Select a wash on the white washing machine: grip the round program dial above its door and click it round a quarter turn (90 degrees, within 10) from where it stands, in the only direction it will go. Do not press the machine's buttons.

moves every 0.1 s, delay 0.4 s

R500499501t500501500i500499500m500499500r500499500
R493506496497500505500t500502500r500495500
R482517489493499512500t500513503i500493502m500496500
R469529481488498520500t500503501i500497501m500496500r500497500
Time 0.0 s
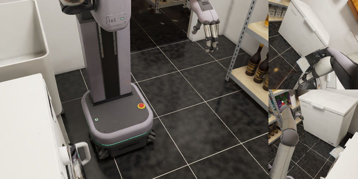C543 R552587399500600500538500408081t513490603i518589604m503590605r489590602e468543435

R458539474484497527500
R452544470483496531500
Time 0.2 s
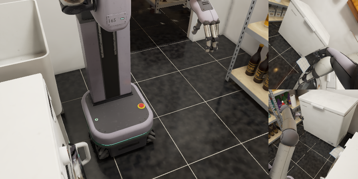C543 R552587399500600500538500408081t513490603i518588605m503589605r489589602e468543435

R448547467484496533500
R446547466486496534500
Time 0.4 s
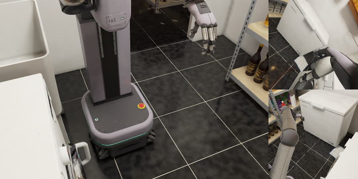C543 R548591397493600496539499408078t513496605i518585605m503587605r490585602e468543435

R445547465488496534500
R444545465490495534500
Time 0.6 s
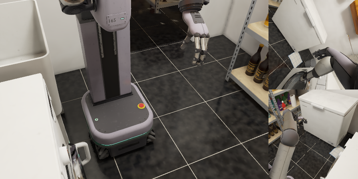C543 R541597392478597487541496409077t512495605i518584606m503585605r490585602e467543435

R443544464493495533500
R442543463496496533500
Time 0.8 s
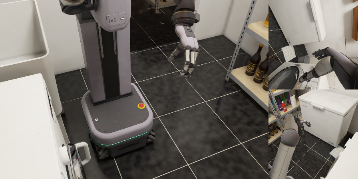C543 R532605386461589477543496410078t512494605i518585606m503585605r490585602e468543435

R441542463498496533500
R441541462501496533500
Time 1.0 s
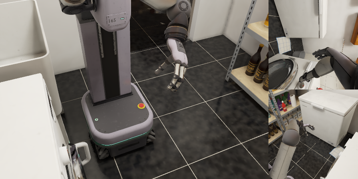C543 R523612380446579471546499411078t512494605i518585606m503585605r490585602e469545434

R441539462503497533500
R440538461505497532500
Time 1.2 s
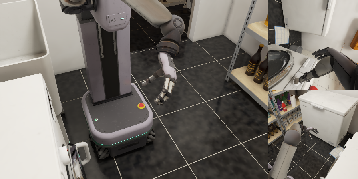C543 R513619374433566466548504412078t512494605i518585606m503585605r490585602e470548432

R439537461507498532500
R442535463508498530500
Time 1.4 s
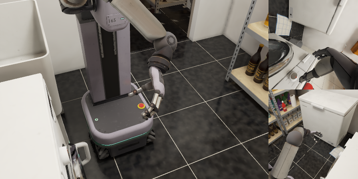C543 R503625368423552464548512413078t512494605i518585606m503585605r490585602e471551429

R447531466508498528500
R457524473507499522500
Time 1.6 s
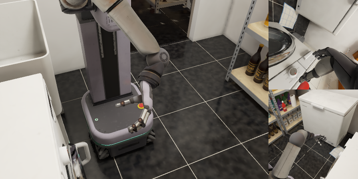C543 R493631361415538464547522414078t512494605i518585606m503585605r490585602e471556426

R469517481505499517500
R481510489503499510500
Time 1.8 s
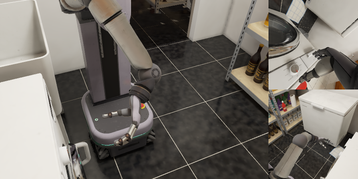C543 R483637355410524464543534416078t512494605i518585606m503585605r490585602e471562423

hold
R497501498501500502500
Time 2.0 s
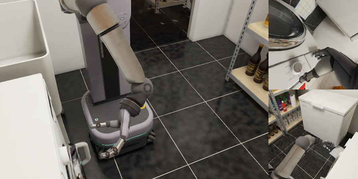C543 R474642349407511464537544418078t512494605i518585606m503585605r490585602e471568420

hold
hold
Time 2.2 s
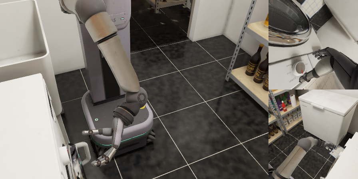C543 R469644346407504464533550420078t512494605i518585606m503585605r490585602e470573418

R500499501
hold
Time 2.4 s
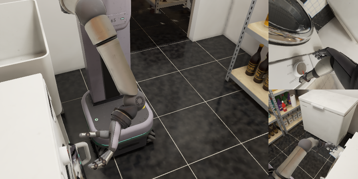C543 R468645345407502463532551420078t512494605i518585606m503585605r490585602e470575417

hold
R500498502
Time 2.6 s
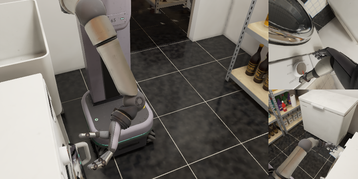C543 R468645344407501463532552421078t512494605i518585606m503585605r490585602e470575417

hold
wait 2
R492496499t500505500i500496500m500495500r500495500
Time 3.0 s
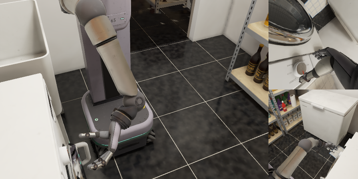C543 R468645344407501463532552421078t512494605i518585606m503585605r490585602e470575417

R483494496
R476494493i500496500m500495500r500495500
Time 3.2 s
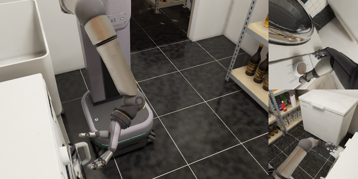C543 R468645345407501463532552421078t512494605i518585606m503585605r490585602e470575417

R474496492t500503500i500497500m500495500r500495500
R476498492t500504500i500496500m500495500r500495500
R480499493t500504500m500495500r500495500
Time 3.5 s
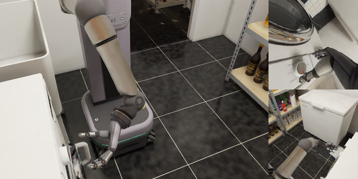C543 R468645345407501463532552421077t513495605i518584606m503584605r490584602e470575417

R485499495t500504500i500497500m500495500r500495500
R490499497t500504500i500497500m500495500r500495500
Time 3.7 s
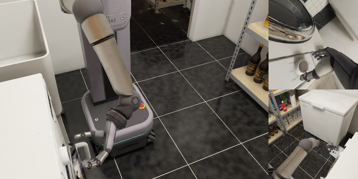C543 R464644343407501463532551420069t513499605i518580606m503581605r490581602e468573416

R494499498t500504500i500497500m500495500r500495500
R497499499t500504500i500497500m500495500r500495500
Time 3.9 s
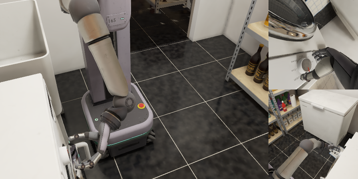C543 R460644342407501464532552420065t513500605i518578606m503578605r490577602e465573416

R498499500t500504500i500497500m500495500r500495500
Rt500504500i500496500m500495500r500495500
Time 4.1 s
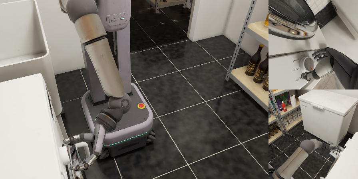C543 R457644341407502463532552421060t513503605i518576606m503575605r490575602e464572415

Rt500504500m500495500r500495500
Rt500504500i500496500m499500500r500495500
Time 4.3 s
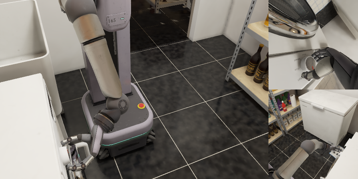C543 R455644340407502464532552421055t513505605i518574606m503572605r490571602e463572415

Rt500499500i500496500r500495500
Ri500496500r500495500
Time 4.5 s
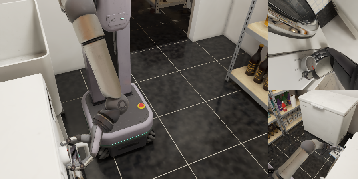C543 R455644340407502463532552421051t513507605i518573606m504569605r490568602e463572415

R500498501496500499500t500507499m501497499r500501500
R500498501490500496500t502524495i500488498m501492498r500502500
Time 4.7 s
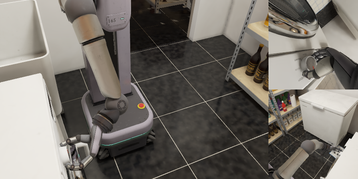C543 R455644340407502463532552421048t513509605i517570606m503567605r490566602e463572415

R500498502482500492500t503538488i500479495m501488497
R501499501472500488500t504540486i499476494m500487497
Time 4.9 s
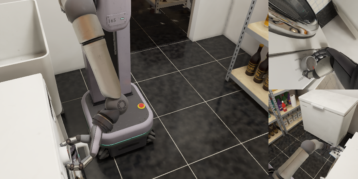C543 R455644340407502463532552421047t513509605i517569606m503568605r490563602e463572415

R501499501465500486500t506541485i498474493m500484496r500498500
R501498500460500484500t509540485m500483496r500497500
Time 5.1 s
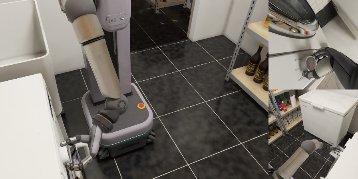C543 R455644340407502463532551420047t512509605i518568606m503567605r490560602e463572415

R501498500457500483500
R501498501455499482500
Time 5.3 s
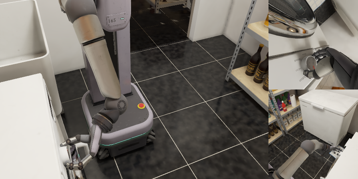C543 R455644340407502463534543416043t511512604i519568605m504567605r490563602e464573415

R501499501454499481500
R501499501455499482500
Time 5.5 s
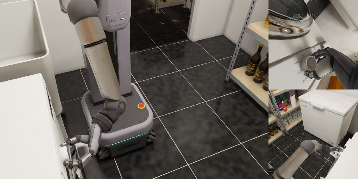C543 R455644340407502463536525410042t508513604i519567605m504567605r490563602e465574415

R501500501456499482500
R500499501457499483500
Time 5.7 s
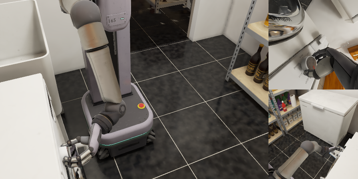C543 R455644340407502463537501407042t512512604i517567605m503566605r490560602e467578415

R500499501460499484500
R500499501466500486500
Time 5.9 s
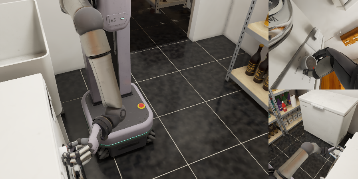C543 R455644340407503462536473410042t514512605i517567605m503565605r490560602e468584415

R500499501474500490500
R500499501485500494500
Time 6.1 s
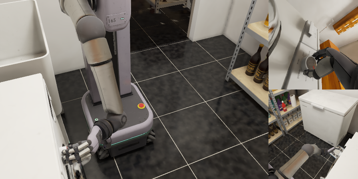C543 R455644340408503462532449420042t512512604i517567605m503566605r490560602e469591414

hold
R501499500
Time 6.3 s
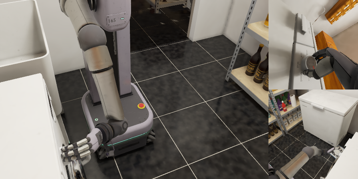C543 R455644340408503461526429434042t512512604i517567605m503566605r490560602e468598415

hold
hold
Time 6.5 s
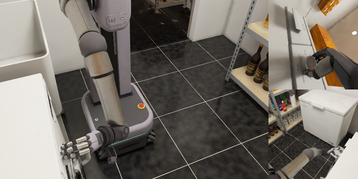C543 R455644340408502460521418447042t514512605i517567605m502565605r490560602e468605416

Rt503533490i500481496m501489497
R502499501t501512498i500493499m500496499
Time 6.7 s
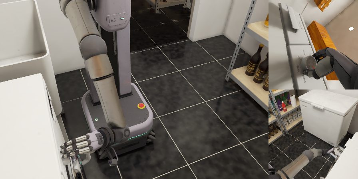C543 R455644340408502460519415452042t514512605i517567605m502565605r490560602e468607416

Rt500499500i500501500m500501500r500501500
R503499501t500498500i500502500m500502500r500503500
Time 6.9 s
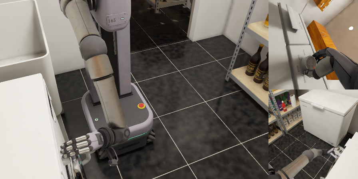C543 R455644340408502460519414452043t513511604i517567605m502566605r490560602e468607416

R506499503t500497500i500503500m500503500r500504500
R509499504t500497500i500504500m500504500r500505500
R516498508t500489499i500511500m500511500r500514500
R523498511t500484499i500518499m501518500r500519500
R532498515t500483498i501515499m501518500r500520500
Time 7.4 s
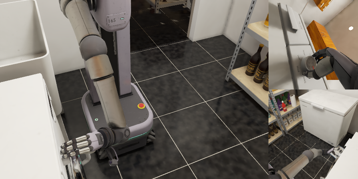C543 R455644340408502460519414452046t513509605i517569605m502567605r490561602e468607416

R538498517t500489499
R538498517i501503499r500508499
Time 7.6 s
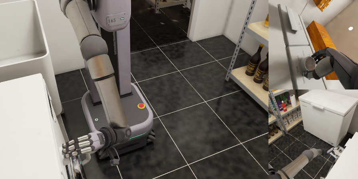C543 R456644341408502460519414452049t513508604i517571605m502569605r490564602e469607416

R534499516i500501500r500505499
R524499512r500503500
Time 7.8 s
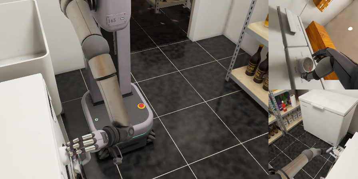C543 R459644342408502460519414452067t513500604i517580605m502578606r490574603e470607417

R513499507
hold
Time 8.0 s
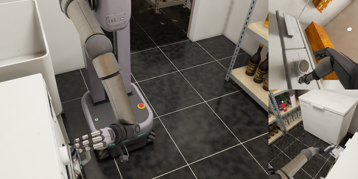C543 R465643345408502460519414452081t513490603i517588604m503588606r490585603e473608419

hold
hold
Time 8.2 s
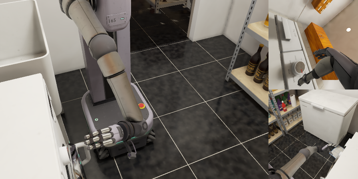C543 R471643347408502460519414452081t513489603i518589604m503589605r490588602e476609421

hold
hold
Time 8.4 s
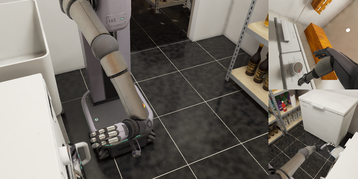C543 R474643349408502460519414452081t513489603i518589604m503589605r489590602e477609422

hold
hold
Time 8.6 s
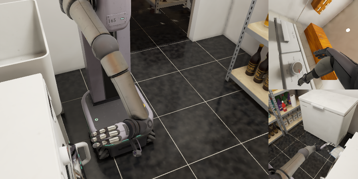C543 R474643349408502460519414452081t513489603i518589604m503589605r490590602e477609422

hold
hold
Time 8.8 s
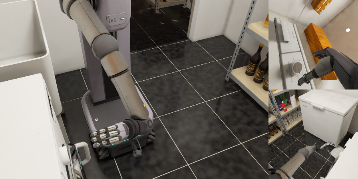C543 R474643349408502460519414452081t513489603i518589604m503589605r490590602e477609422

hold
hold
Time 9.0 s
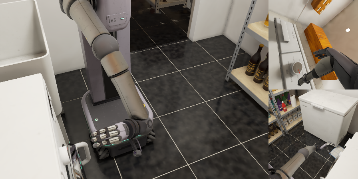C543 R474643349408502460519414452081t513489603i518589604m503589605r490590602e477609422

hold
hold
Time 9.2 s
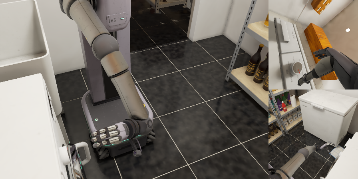C543 R474643349408502460519414452081t513489603i518589604m503589605r490590602e477609422

done
